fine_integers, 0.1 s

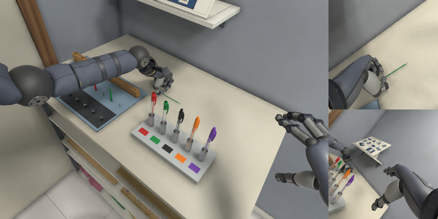R 536 -257 240, 54 49 -68, 51 45 73, 96, tips 15 -12 123, 21 106 124, 4 106 125, -13 107 122, -28 104 102. L 721 159 11, -1 -12 -99, -100 5 0, 5, tips 17 -33 107, 18 -62 107, 6 -43 74, -10 -40 66, -21 -39 60. Base. Camera 214 -182 553, 58 38 -72, 61 -79 8
53641,-25714,24001,10690,23883,10376,9600,1497,-1207,12305,2110,10569,12422,395,10636,12531,-1254,10674,12161,-2816,10439,10221,72117,15894,1147,21081,-22079,1259,454,1743,-3296,10653,1791,-6178,10748,626,-4322,7423,-1006,-4009,6638,-2135,-3915,5987,0,0,0

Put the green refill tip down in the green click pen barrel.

53623,-25702,23999,10689,23883,10376,9600,1492,-1200,12307,2112,10562,12425,393,10631,12533,-1256,10666,12164,-2816,10434,10224,72009,17265,858,21674,-21872,1016,461,1752,-3318,10600,1770,-6159,10742,621,-4339,7453,-1046,-4042,6582,-2109,-3917,5992,15,3,-1
